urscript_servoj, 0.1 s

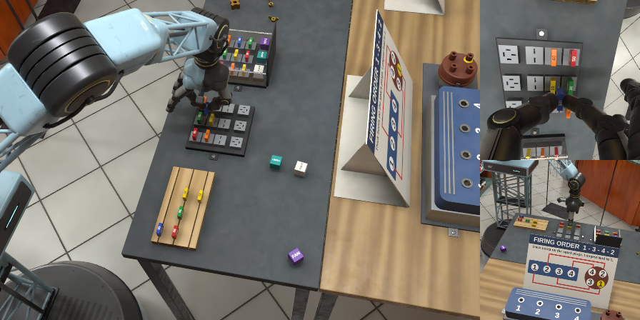R joints -32 55 36 88 -31 52 -105, 458 615 107, -10 -1 -99, -99 -4 11, 2, tips 0 -14 175, 30 95 176, 0 12 178, -30 95 176. Torso joints 552. Camera 795 -154 1177, -17 49 -85, 97 24 -5
servoj([-0.5647, 0.9570, 0.6267, 1.5335, -0.5439, 0.9082, -1.8353])
rq_move(251)
set_thumb([0.000, -0.014, 0.175])
set_index([0.030, 0.095, 0.176])
set_middle([0.000, 0.012, 0.178])
set_ring([-0.030, 0.095, 0.176])
set_torso([0.552])

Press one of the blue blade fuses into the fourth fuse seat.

servoj([-0.6186, 1.0278, 0.6209, 1.4108, -0.5447, 0.9418, -1.8320])
rq_move(255)
set_thumb([0.000, 0.006, 0.165])
set_index([0.030, 0.095, 0.177])
set_middle([0.000, -0.021, 0.159])
set_ring([-0.030, 0.096, 0.176])
